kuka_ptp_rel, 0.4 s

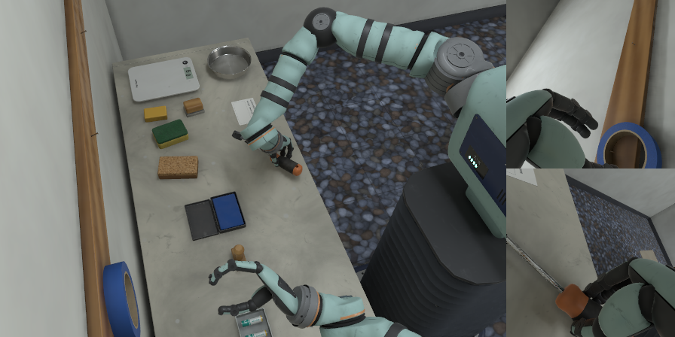R joints 87 64 -109 90 -105 101 -28, 418 -346 38, 2 13 -99, -85 -52 -9, 23, tips 11 27 105, 19 61 108, 3 64 111. L joints 94 57 -96 95 -33 -62 117, 680 112 373, 100 -1 -6, -4 66 -75, 42, tips 13 -12 104, 18 -67 105, 4 -67 105. Torso joints 254. Camera 700 366 1038, -16 -57 -81, -96 28 0

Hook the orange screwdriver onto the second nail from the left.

R: PTP_REL {A1 3.31, A2 2.23, A3 -0.29, A4 2.32, A5 0.06, A6 3.00, A7 -1.24}
R: GRIP(7.9)
R: SET_middle({middle_x -0.7, middle_y 2.4, middle_z 0.1})
L: PTP_REL {A1 0.00, A2 -0.11, A3 -0.01, A4 -0.16, A5 -0.02, A6 0.06, A7 0.02}
